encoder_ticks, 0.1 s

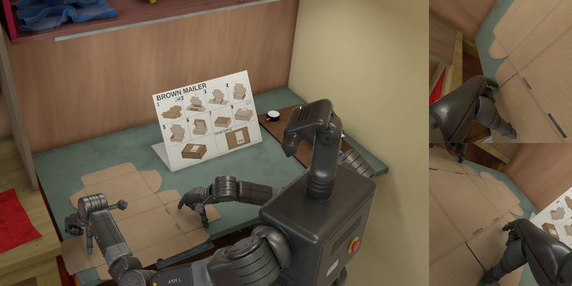R joints 30 16 -49 111 1 -88 49, 459 -43 865, 10 1 -100, 99 5 10, 75, tips 15 -16 122, 15 105 124, 6 44 75, -10 40 66, -21 39 60. L joints 51 25 -33 66 31 -71 -3, 633 280 867, -5 23 -97, -95 28 11, 73, tips 15 12 123, 15 -107 123, 6 -44 75, -10 -40 66, -21 -39 60. Torso joints 327. Base. Camera -401 859 2097, 52 -61 -59, -75 -67 3
2391,2233,1491,3311,2064,1042,2605,75,15,-16,122,15,105,124,6,44,75,-10,40,66,-21,39,60,2627,2332,1668,2796,2401,1239,2011,73,15,12,123,15,-107,123,6,-44,75,-10,-40,66,-21,-39,60,327,0,0,2048

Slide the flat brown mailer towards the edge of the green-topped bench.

2388,2259,1499,3319,2086,1069,2584,71,16,-11,124,15,106,124,6,44,75,-10,40,66,-21,39,60,2606,2337,1666,2846,2383,1208,2054,72,15,12,123,15,-106,124,6,-43,75,-10,-40,66,-21,-39,60,327,0,0,2048
